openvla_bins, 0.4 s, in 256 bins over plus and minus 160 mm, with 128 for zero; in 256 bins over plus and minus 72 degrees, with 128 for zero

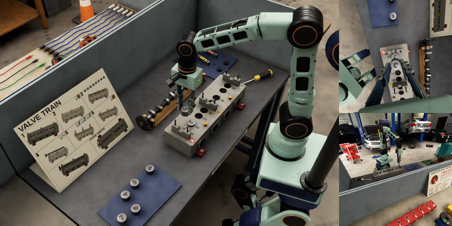R 61 -24 1301, 0 70 71, -86 -37 36, 32. Base. Camera 1140, 0 -70 -72

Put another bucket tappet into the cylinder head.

169 102 170 128 134 133 45 128 128 128
